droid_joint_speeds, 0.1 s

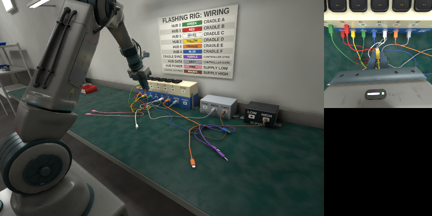R joints 2 32 37 93 -37 46 44, 620 225 127, 35 4 -94, 11 -99 0, 12. Torso joints 461. Base. Camera 22 -413 382, 68 61 -40, 64 -77 -9

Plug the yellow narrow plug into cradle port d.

[-0.11, 0.40, -0.12, -0.53, -0.06, 0.14, -0.07, 1.00, 0.000, 0.000, 0.000, 0.00]
